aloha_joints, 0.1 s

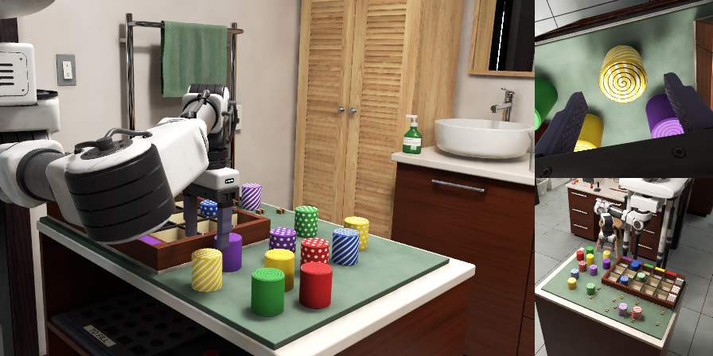R joints 100 93 -73 141 105 -98 43, 496 -142 106, 0 0 -100, 0 100 0, 76. Torso joints 620. Base. Camera -63 -834 405, 70 69 -22, 71 -71 3
[1.744, 1.629, -1.280, 2.462, 1.839, -1.702, 0.747, 0.69, 0.620, 0.000, 0.000, 0.000]

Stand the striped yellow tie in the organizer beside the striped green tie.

[1.743, 1.625, -1.292, 2.466, 1.825, -1.698, 0.750, 0.69, 0.620, 0.000, 0.000, 0.000]
